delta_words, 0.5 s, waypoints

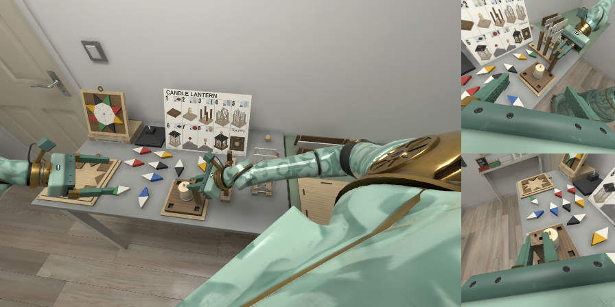R -132 563 351, -82 54 20, 23 0 97, 18. L -363 459 316, 72 58 39, 47 1 -88, 110. Base. Head -38 49. Camera 1544, 0 76 66, 100 0 0

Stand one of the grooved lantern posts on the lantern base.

R left 3 down 8 near 19 ccw 6 close 18 L up 1 B500500500 E501500
